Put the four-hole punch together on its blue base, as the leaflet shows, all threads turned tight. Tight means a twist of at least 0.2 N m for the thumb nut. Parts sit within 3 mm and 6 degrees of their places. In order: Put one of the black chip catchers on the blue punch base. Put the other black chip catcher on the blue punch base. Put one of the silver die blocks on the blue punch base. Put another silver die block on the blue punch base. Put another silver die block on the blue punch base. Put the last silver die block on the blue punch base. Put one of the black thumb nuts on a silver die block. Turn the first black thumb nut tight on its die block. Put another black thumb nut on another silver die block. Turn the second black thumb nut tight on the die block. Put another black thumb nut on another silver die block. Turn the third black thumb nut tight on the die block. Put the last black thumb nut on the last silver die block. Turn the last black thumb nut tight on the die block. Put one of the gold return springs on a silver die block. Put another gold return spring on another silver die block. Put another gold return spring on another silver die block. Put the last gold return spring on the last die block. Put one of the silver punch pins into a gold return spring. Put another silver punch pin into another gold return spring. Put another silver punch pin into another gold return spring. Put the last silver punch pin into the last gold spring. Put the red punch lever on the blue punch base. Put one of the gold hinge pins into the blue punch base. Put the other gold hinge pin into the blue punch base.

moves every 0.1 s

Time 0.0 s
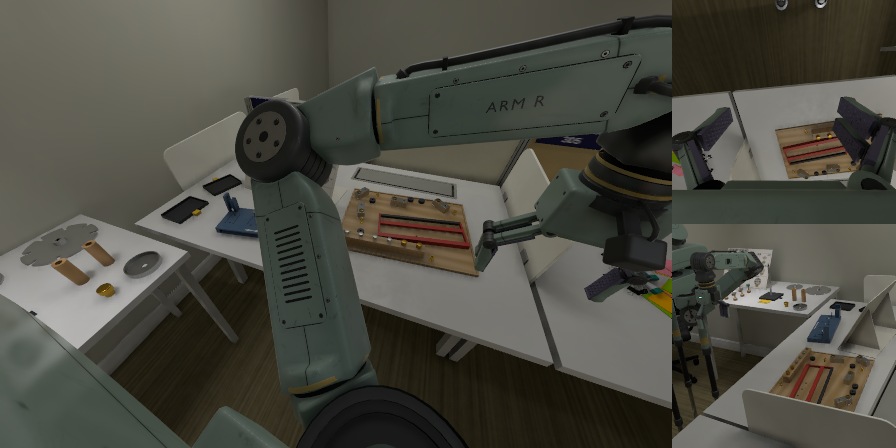C543 R565566290500600500411500546120e481531314 E526542

R500500500500500500460
R497497502500499500460e500504503
R492491505500498500460e500511507
R488492508500493500460e495511505
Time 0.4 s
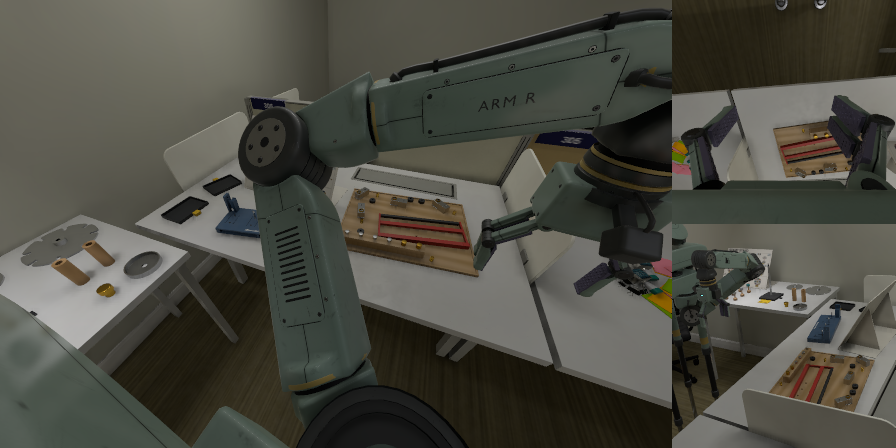C543 R562564292500600500410500544106e481534315 E526542

R488499509500486500460
R486506509500482500460
R484510510500481500460
R482513512500481500460
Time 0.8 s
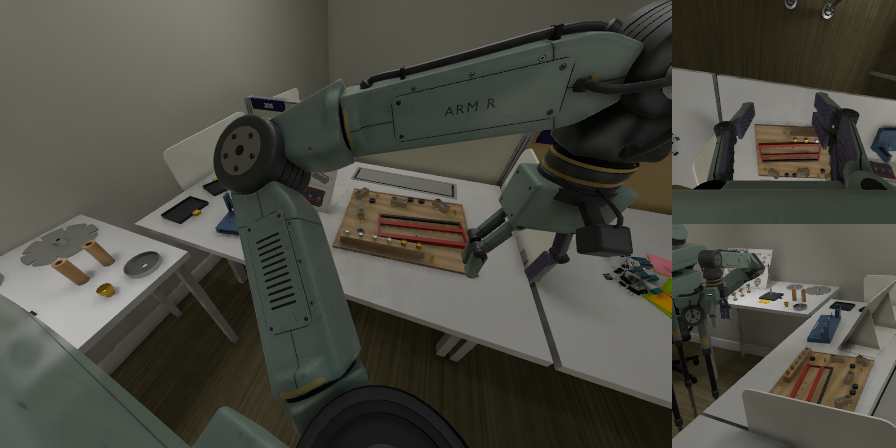C543 R557567296501600500402501520069e474535313 E526542

R481515513500481501460
R480517514500481501500
R481516513500481500500
R481516513500481500500
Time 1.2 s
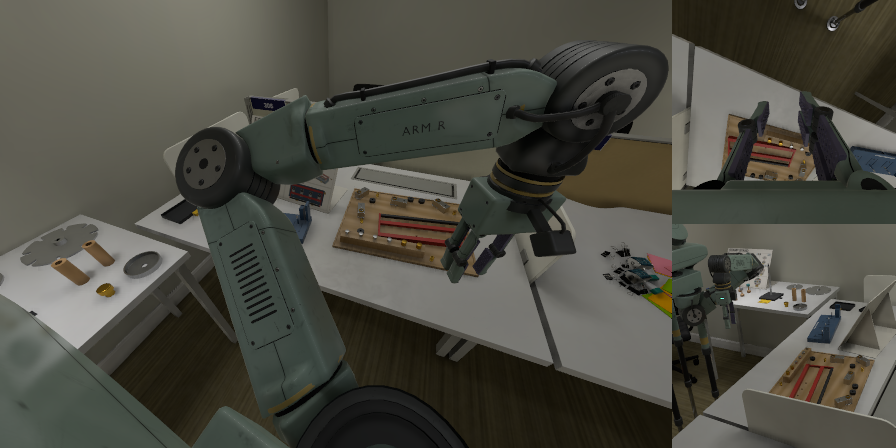C543 R549574301500600500400500492034e463537310 E526542

R481515513500481500500
R481515513500481500500
R482515513500481500500
R484513511500482500500e482499485
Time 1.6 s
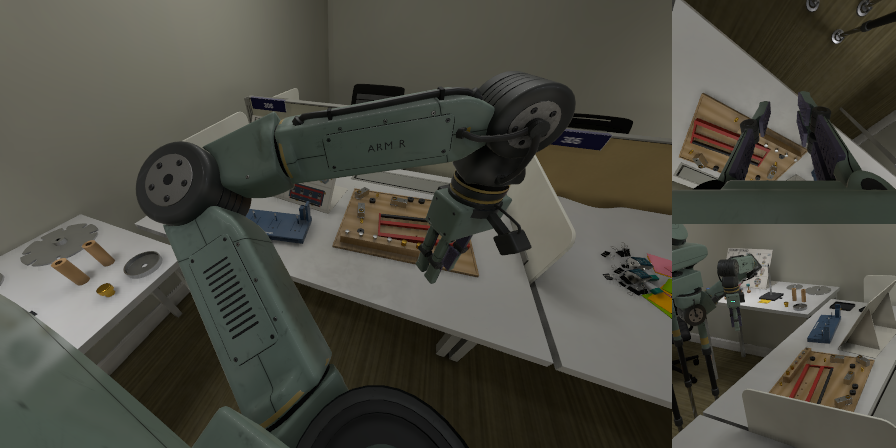C543 R541580307500600500406500466034e454540305 E526542

R486511509500482500500
R488509508501486500500
R490508507
R494505504
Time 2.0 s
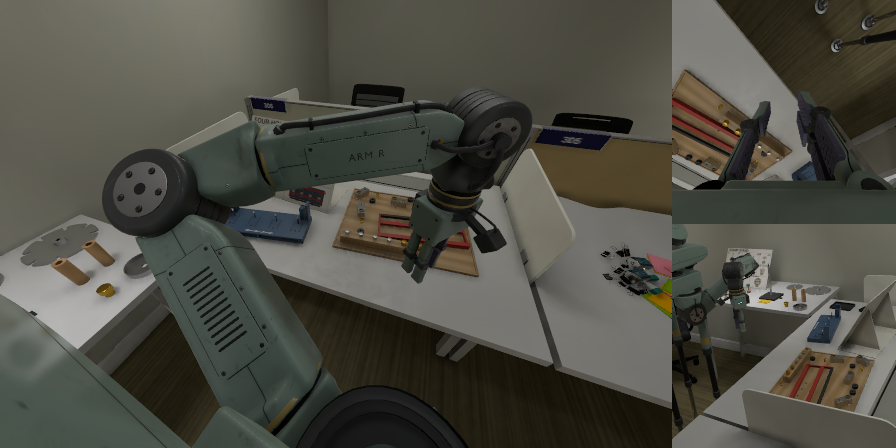C543 R537584310500600500412500452034e449540300 E526542

hold
R500500500
hold
hold
B502500503
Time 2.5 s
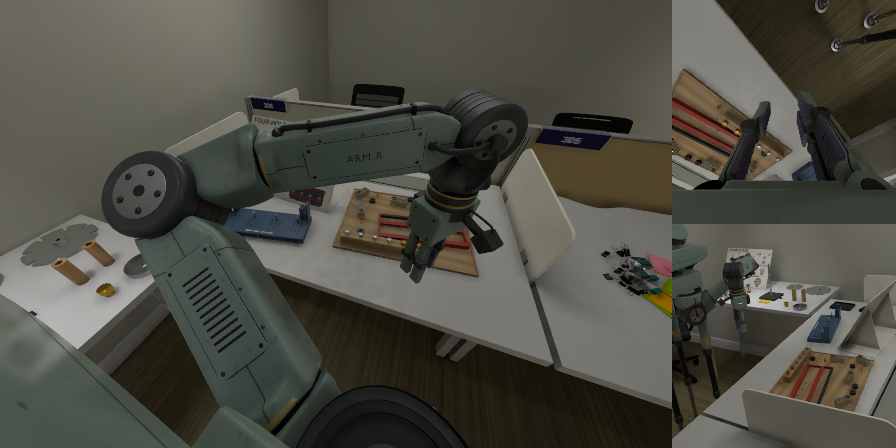C543 R536584310500600500412500452034e448541300 E526542

B507501512
B514502525
B522504538
B528505549
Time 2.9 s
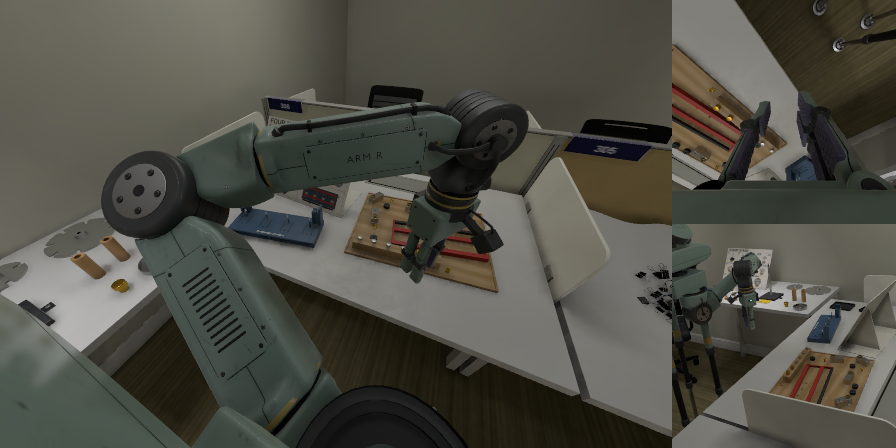C543 R536584310500600501412500452034e449541300 E526542

B534507559
B539508567
B542508573
B544509577
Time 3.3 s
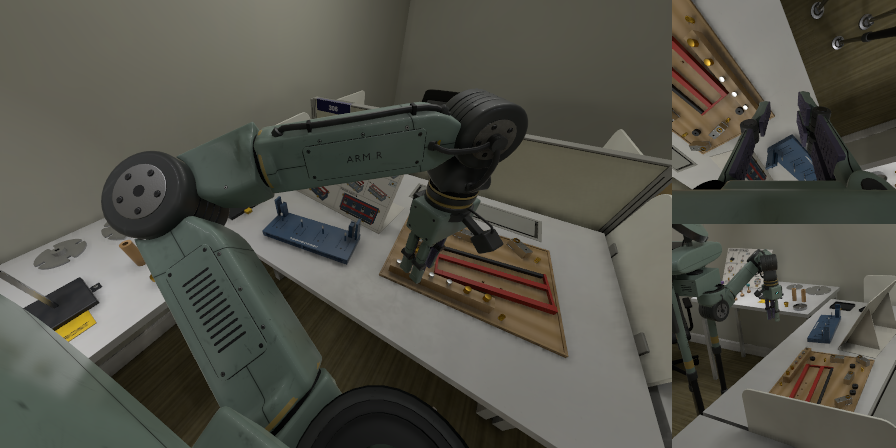C543 R536584310500600500412500452034e450540299 E526542

B545509579
B545510578
B543509576
B540508570
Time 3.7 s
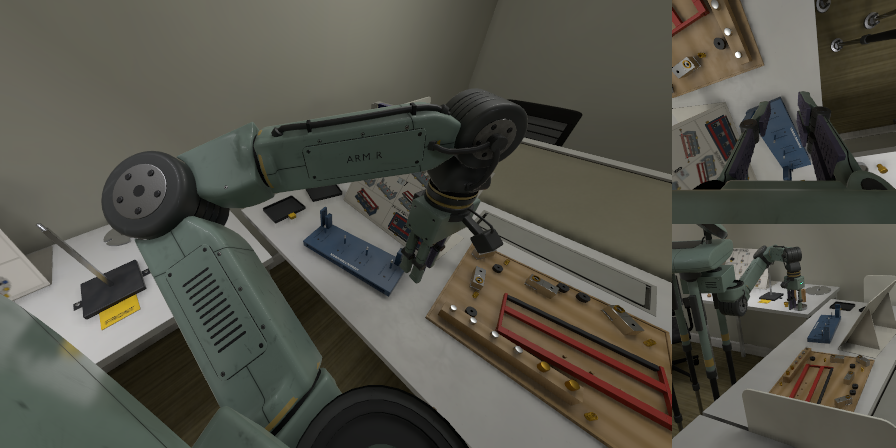C543 R536584310500600500412500452034e450541299 E526542

B536507564
R500500500 B531506555
B525505544
B518503532
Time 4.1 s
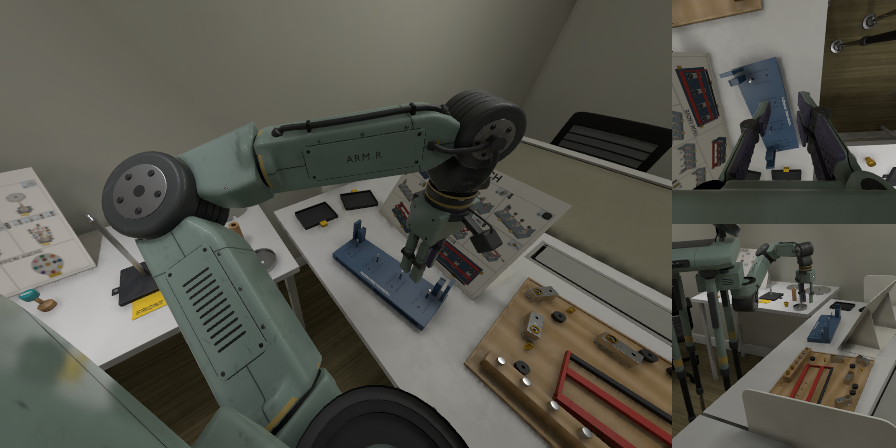C543 R536584310500600500412500452034e449541300 E526542

B511502520
hold
hold
hold
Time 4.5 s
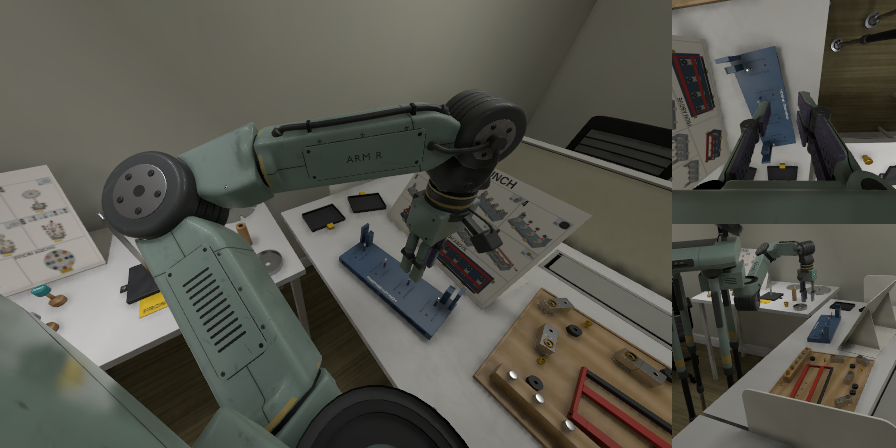C543 R536584310500600500412500452034e448541301 E526542

hold
hold
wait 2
E489501
E464504
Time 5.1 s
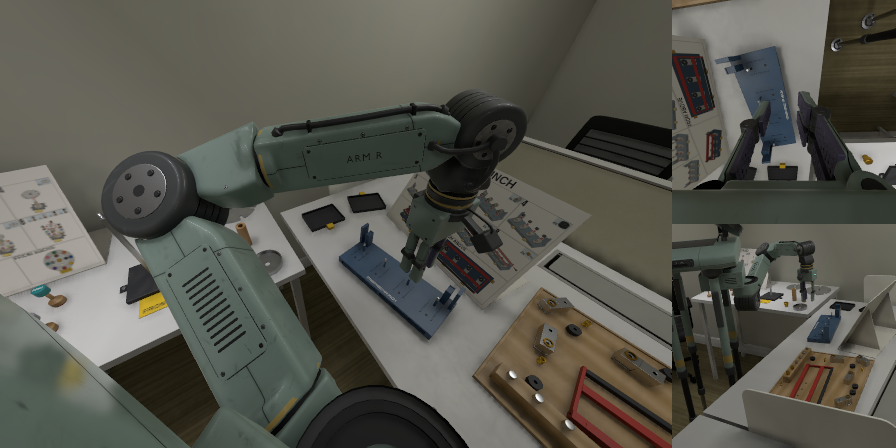C543 R536584310500600500412500452034e448541300 E526542

E429507
E396511
E371514
E360515
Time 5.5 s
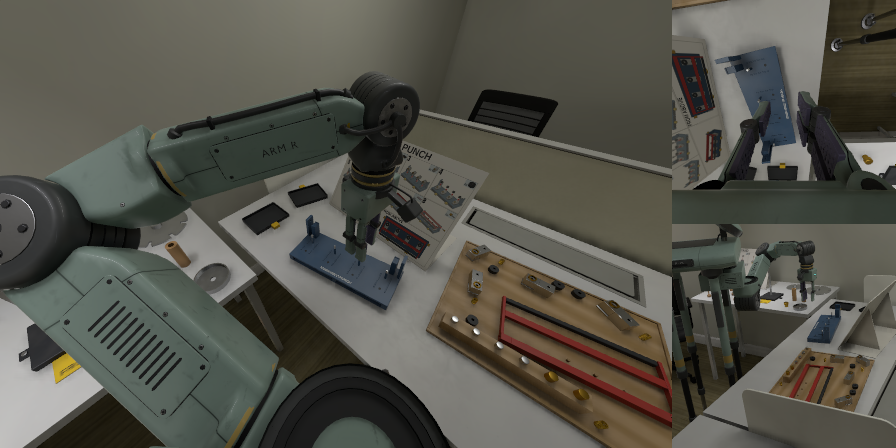C545 R504583320500600500435500424034e424540279 E506544

E364514
E383512
E416509
hold
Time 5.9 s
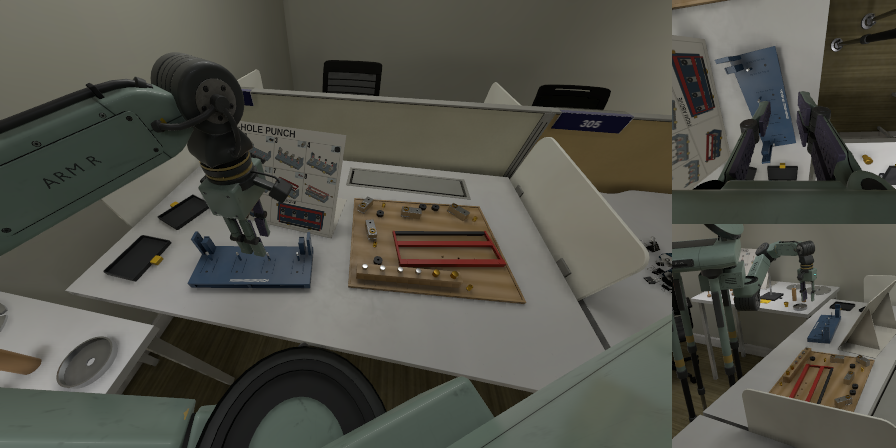C548 R456582312500600500481500402034e407538238 E476548

hold
hold
hold
hold
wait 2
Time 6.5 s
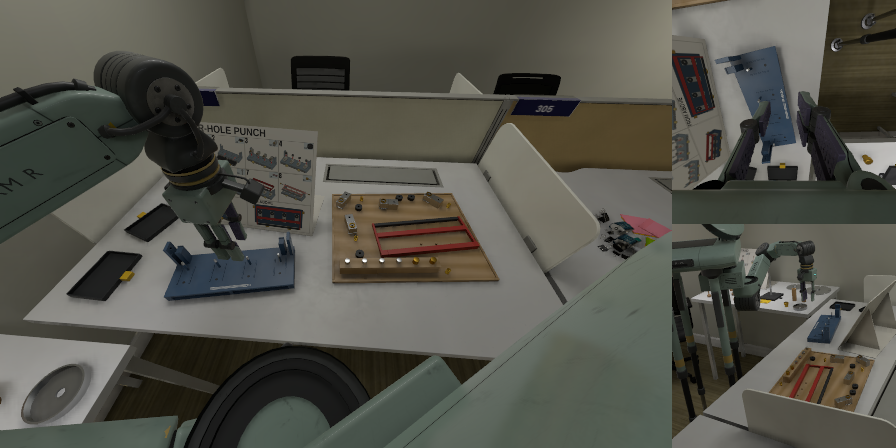C548 R450582309500600500488500401034e407538231 E472548

R488504501
R474509503
R460514505
R453516506
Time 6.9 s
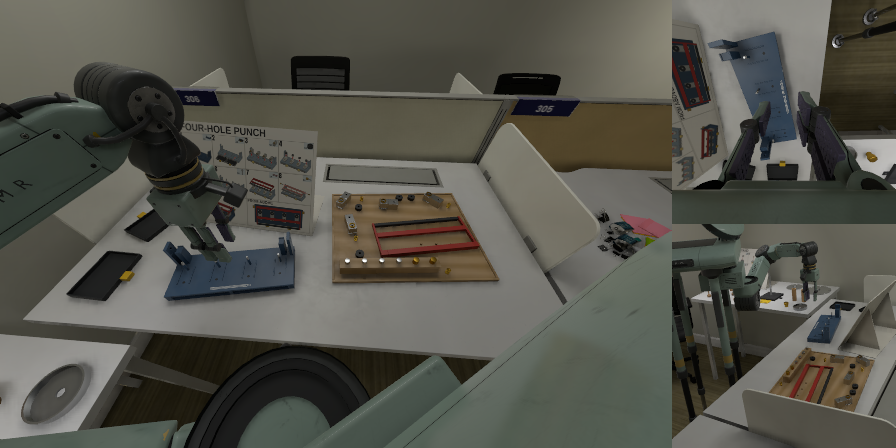C548 R441585310500600500488500401034e405543229 E472548

R448517506
R447518506e496516492
R448518506
R448518507
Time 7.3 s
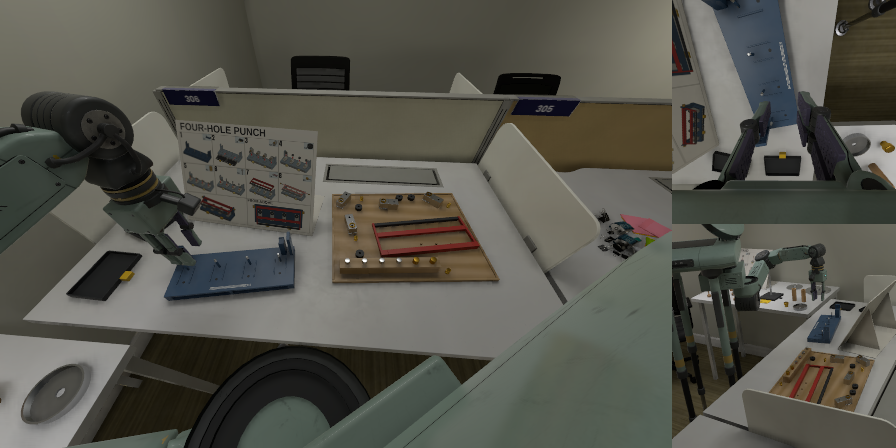C548 R419592313501600500488500401034e402550226 E472548

R448517506
R447518506e496512503
R447518507e496511506
R449517507e496511508
